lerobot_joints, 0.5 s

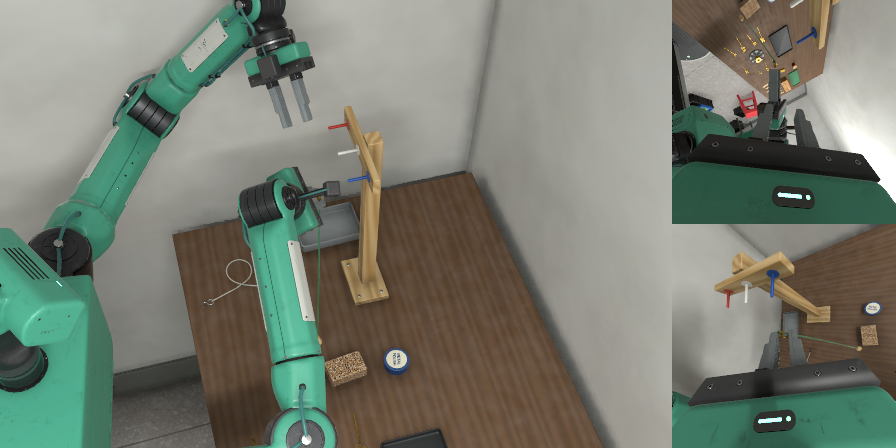R joints 89 -17 -65 81 -126 79 81, 525 346 462, 43 58 -69, 32 -81 -49, 14. L joints 80 69 -30 90 -56 105 103, 501 430 588, 22 -71 -67, 82 -24 52, 32. Torso joints 693. Camera 428 -713 1745, 8 61 -79, 99 -12 0
{"right_j1.pos": 88.6, "right_j2.pos": -17.1, "right_j3.pos": -64.7, "right_j4.pos": 80.8, "right_j5.pos": -126.1, "right_j6.pos": 79.0, "right_j7.pos": 81.1, "right_grip.pos": 13, "left_j1.pos": 80.2, "left_j2.pos": 69.4, "left_j3.pos": -29.6, "left_j4.pos": 90.5, "left_j5.pos": -55.6, "left_j6.pos": 105.2, "left_j7.pos": 102.7, "left_grip.pos": 29, "t1.pos": 693.3}

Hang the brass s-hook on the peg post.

{"right_j1.pos": 89.9, "right_j2.pos": -19.8, "right_j3.pos": -66.4, "right_j4.pos": 73.6, "right_j5.pos": -123.5, "right_j6.pos": 72.6, "right_j7.pos": 90.3, "right_grip.pos": 9, "left_j1.pos": 80.0, "left_j2.pos": 69.6, "left_j3.pos": -29.6, "left_j4.pos": 90.6, "left_j5.pos": -55.5, "left_j6.pos": 105.1, "left_j7.pos": 102.6, "left_grip.pos": 29, "t1.pos": 694.0}
